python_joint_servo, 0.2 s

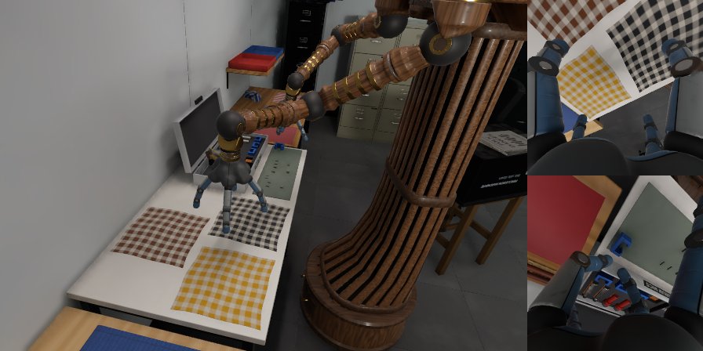R joints 80 78 -128 123 45 -64 -6, 485 -393 932, 18 -5 -98, 40 91 2, 19, tips 0 -19 179, 146 0 158, 0 19 179, -146 0 158. L joints -34 52 82 94 -53 -99 36, 670 385 1000, 0 0 -100, 0 -100 0, 195, tips 0 110 179, 110 0 179, 0 -110 179, -110 0 179. Torso joints 535. Base. Camera 577 1213 1640, -1 -85 -53, -100 -3 6
right.servo_j([1.393, 1.359, -2.241, 2.155, 0.778, -1.116, -0.109])
right.gripper.move(0.019)
right.move_thumb(0.000, -0.019, 0.179)
right.move_index(0.146, 0.000, 0.158)
right.move_middle(0.000, 0.019, 0.179)
right.move_ring(-0.146, 0.000, 0.158)
left.servo_j([-0.602, 0.916, 1.433, 1.649, -0.918, -1.727, 0.625])
left.gripper.move(0.195)
left.move_thumb(0.000, 0.110, 0.179)
left.move_index(0.110, 0.000, 0.179)
left.move_middle(0.000, -0.110, 0.179)
left.move_ring(-0.110, 0.000, 0.179)
torso.move(0.535)
base.move(0.000, 0.000, 0.000)

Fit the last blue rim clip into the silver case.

right.servo_j([1.378, 1.364, -2.292, 2.120, 0.754, -1.056, -0.208])
right.move_middle(0.000, 0.020, 0.180)
left.servo_j([-0.601, 0.916, 1.432, 1.648, -0.918, -1.726, 0.625])
